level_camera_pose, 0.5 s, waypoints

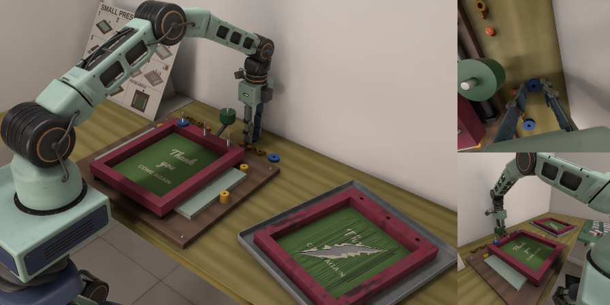R 100 794 1277, 0 100 0, 63 0 78, 34. Base. Camera 1621, 2 56 83, 100 -3 0
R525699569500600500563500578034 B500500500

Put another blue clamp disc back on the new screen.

R522671568500600500563500578023
